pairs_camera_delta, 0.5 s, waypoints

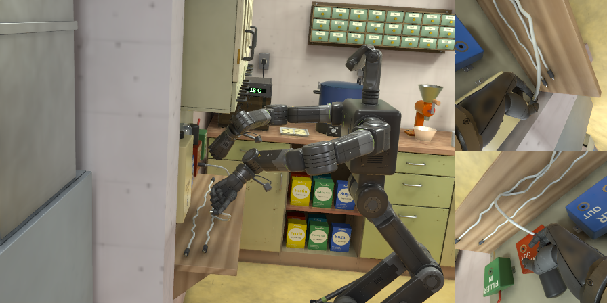R -43 -4 2203, -34 7 94, -45 86 -23, 16, tips 15 25 125, 15 69 126, 7 43 74, -10 40 66, -21 39 60. L -34 205 1766, -38 63 -68, 63 -36 -68, 5, tips 17 -33 124, 15 -61 125, 7 -45 63, -10 -44 55, -22 -41 51. Base. Camera 794, 6 -97 -25

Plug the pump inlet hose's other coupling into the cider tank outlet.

R: position x=+23 y=+6 z=+68 rotation rx=-11.0 ry=+10.9 rz=+14.9 grip=-1 thumb thumb_x=+0 thumb_y=+0 thumb_z=-1 index index_x=+0 index_y=+0 index_z=+0 middle middle_x=+0 middle_y=+0 middle_z=+0 ring ring_x=+0 ring_y=+0 ring_z=+0 little little_x=+0 little_y=+0 little_z=+0 | L: position x=-4 y=+0 z=+4 rotation rx=-10.6 ry=+17.9 rz=-5.5 grip=-5 thumb thumb_x=+0 thumb_y=-13 thumb_z=-4 index index_x=+2 index_y=+14 index_z=-5 middle middle_x=+0 middle_y=+0 middle_z=+0 ring ring_x=+0 ring_y=+0 ring_z=+0 little little_x=+0 little_y=+0 little_z=+0 | base forward=+0 left=+0 turn_left=+0.0
